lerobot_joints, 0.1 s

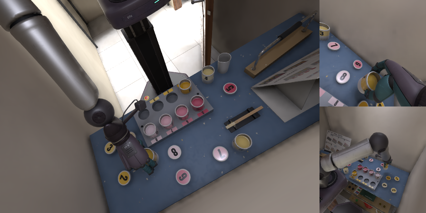R joints 50 65 28 89 38 3 -87, 592 -221 153, 1 -1 -100, 100 9 1, 48, tips 15 13 124, 24 76 126, 6 77 125, -10 42 56, -22 42 51. Torso joints 875. Base. Camera 733 -88 697, -47 -2 -88, 43 87 -25
{"j1.pos": 50.2, "j2.pos": 65.1, "j3.pos": 28.0, "j4.pos": 88.8, "j5.pos": 38.0, "j6.pos": 2.6, "j7.pos": -86.7, "grip.pos": 50, "thumb_x.pos": 14.8, "thumb_y.pos": 13.4, "thumb_z.pos": 124.4, "index_x.pos": 23.7, "index_y.pos": 75.6, "index_z.pos": 125.6, "middle_x.pos": 5.8, "middle_y.pos": 76.6, "middle_z.pos": 125.0, "ring_x.pos": -10.1, "ring_y.pos": 42.4, "ring_z.pos": 56.0, "little_x.pos": -21.9, "little_y.pos": 41.5, "little_z.pos": 50.8, "t1.pos": 875.4, "forward.pos": 0.0, "left.pos": 0.0, "turn_left.pos": 0.0}

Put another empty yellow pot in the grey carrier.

{"j1.pos": 57.2, "j2.pos": 63.6, "j3.pos": 35.1, "j4.pos": 100.2, "j5.pos": 33.0, "j6.pos": -1.0, "j7.pos": -91.4, "grip.pos": 34, "thumb_x.pos": 17.5, "thumb_y.pos": 43.2, "thumb_z.pos": 117.6, "index_x.pos": 22.0, "index_y.pos": 59.2, "index_z.pos": 122.4, "middle_x.pos": 5.5, "middle_y.pos": 62.2, "middle_z.pos": 121.1, "ring_x.pos": -10.2, "ring_y.pos": 42.6, "ring_z.pos": 55.8, "little_x.pos": -21.5, "little_y.pos": 41.6, "little_z.pos": 50.7, "t1.pos": 875.5, "forward.pos": -0.2, "left.pos": 0.0, "turn_left.pos": 0.0}
